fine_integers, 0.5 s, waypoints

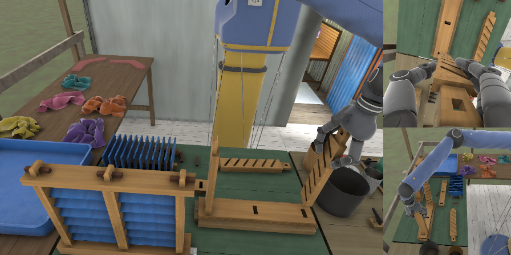R 891 117 1132, -6 -13 -99, -98 -19 9, 45, tips 0 -34 176, 15 26 176, -15 41 179. Base. Camera 1442 -305 1613, -81 -2 -59, -5 100 4
89057,11682,113202,23179,-19040,481,4529,0,-3421,17607,1517,2639,17567,-1517,4076,17860,0,0,0

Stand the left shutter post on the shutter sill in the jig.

90562,12953,112742,23247,-19054,600,2985,0,-1728,17105,1517,2651,17561,-1517,1972,17378,-2,-3,2
